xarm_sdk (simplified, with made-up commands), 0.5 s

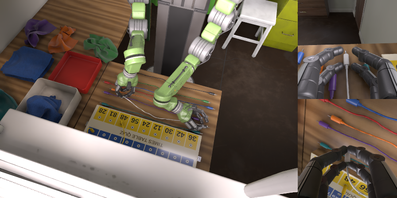R 461 -157 85, 16 -23 -96, -40 87 -28, 0, tips 18 -6 147, 18 6 147, -18 9 147, -18 -9 148. L 480 263 29, 6 88 -47, 100 -7 0, 15, tips 18 16 147, 18 -15 146, -18 -15 147, -18 15 146. Base. Camera 911 99 942, -46 -13 -88, -30 95 2
right.set_servo_cartesian([460.9, -156.5, 85.2, -163.9, 2.8, -154.5])
right.set_gripper_position(0)
right.move_thumb(18.3, -5.9, 146.7)
right.move_index(18.4, 6.5, 146.9)
right.move_middle(-18.4, 8.8, 147.4)
right.move_ring(-18.4, -9.3, 147.7)
left.set_servo_cartesian([479.9, 263.4, 29.3, 180.0, -62.1, 85.8])
left.set_gripper_position(102)
left.move_thumb(18.3, 15.8, 146.7)
left.move_index(18.4, -15.3, 146.4)
left.move_middle(-18.4, -15.2, 146.7)
left.move_ring(-18.4, 15.5, 146.3)
base.move(0.0, 0.0, 0.0)

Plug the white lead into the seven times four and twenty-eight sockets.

right.set_servo_cartesian([462.5, -156.6, 84.4, -163.9, 2.7, -154.5])
right.move_thumb(18.3, -2.3, 145.4)
right.move_index(18.4, 1.4, 144.7)
right.move_middle(-18.4, 1.3, 144.9)
right.move_ring(-18.4, -1.5, 144.9)
left.set_servo_cartesian([478.4, 263.7, 24.8, 179.8, -62.0, 86.1])
left.set_gripper_position(89)
left.move_thumb(18.3, 13.3, 146.7)
left.move_index(18.4, -13.0, 146.5)
left.move_middle(-18.4, -13.3, 146.6)
left.move_ring(-18.4, 13.7, 146.4)
base.move(-0.2, 0.0, 0.0)
